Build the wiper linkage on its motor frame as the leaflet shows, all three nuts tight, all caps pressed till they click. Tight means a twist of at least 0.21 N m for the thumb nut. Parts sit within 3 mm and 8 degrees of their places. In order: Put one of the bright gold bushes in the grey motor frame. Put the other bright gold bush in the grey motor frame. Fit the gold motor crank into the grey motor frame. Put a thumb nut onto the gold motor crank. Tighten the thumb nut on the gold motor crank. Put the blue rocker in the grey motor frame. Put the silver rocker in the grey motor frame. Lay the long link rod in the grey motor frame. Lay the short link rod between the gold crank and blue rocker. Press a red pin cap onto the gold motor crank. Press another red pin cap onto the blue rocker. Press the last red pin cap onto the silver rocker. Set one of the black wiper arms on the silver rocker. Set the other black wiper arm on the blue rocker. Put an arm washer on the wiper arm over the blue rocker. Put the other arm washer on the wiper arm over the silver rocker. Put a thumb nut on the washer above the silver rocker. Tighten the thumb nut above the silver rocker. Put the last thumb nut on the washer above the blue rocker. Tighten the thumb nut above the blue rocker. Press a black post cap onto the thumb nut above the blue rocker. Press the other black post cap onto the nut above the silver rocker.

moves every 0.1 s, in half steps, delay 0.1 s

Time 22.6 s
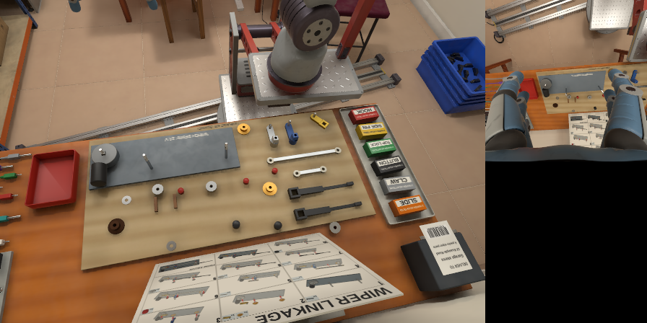C563 R439587387500600500599500513126t518426647i518574647m482574647r482426647e529506411

hold
B500499502
B500496508
B501491516
B501486524
B500482532
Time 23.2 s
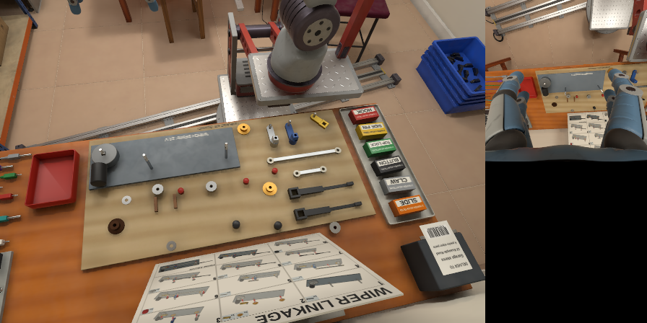C563 R440586384500600500599500515126t518426647i518574647m482574647r482426647e529506410

B500478540
B500473548
B499468554
B498463561
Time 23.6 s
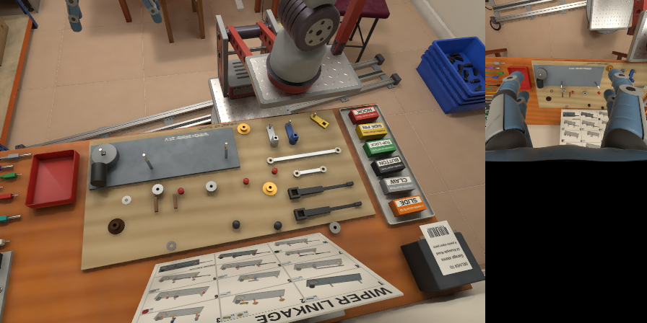C563 R443587373500600500597500526126t518426647i518574647m482574647r482426647e529506408

B496459566
B492455572
B489452576
B487450580
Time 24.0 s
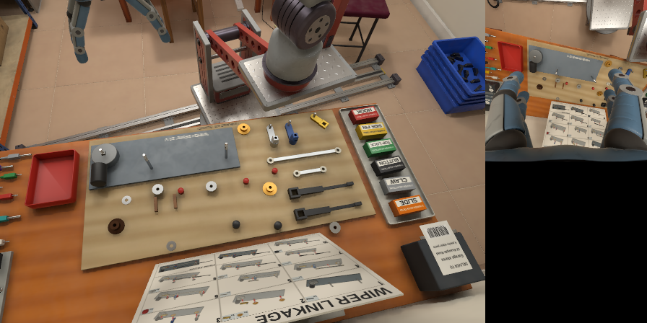C563 R450587355500600500590500544126t518426647i518574647m482574647r482426647e527506407

B484448583
B479447585
B475447586
B472448587
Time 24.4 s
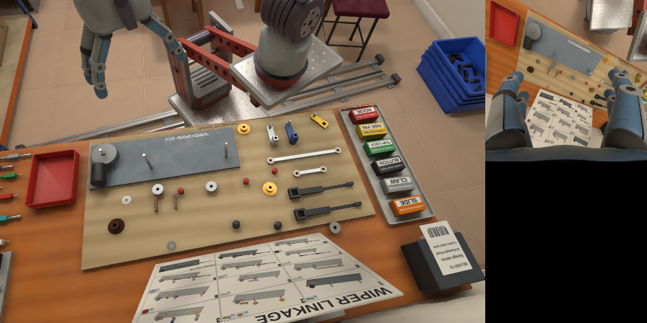C563 R459587340500600500577500564126t518426647i518574647m482574647r482426647e523506408

B469450588
B465452587
B463456585
B463460582
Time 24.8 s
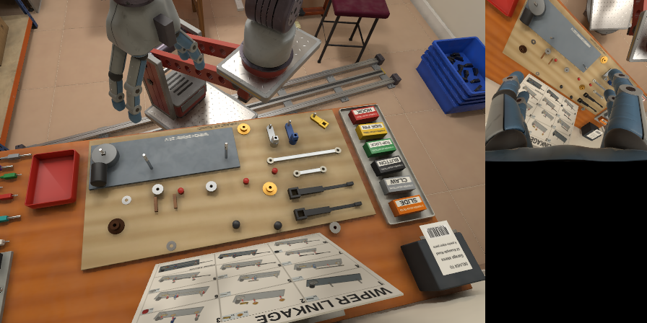C563 R471587332500600500559500581126t518426647i518574647m482574647r482426647e515506414

B463465579
B463469575
B465473571
B467478565
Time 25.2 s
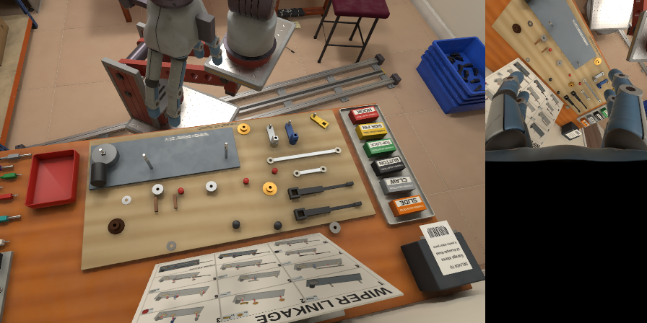C563 R482586333500600500539500592126t518426647i518574647m482574647r482426647e506506423

B469482559
B473485553
B476488546
B480492539
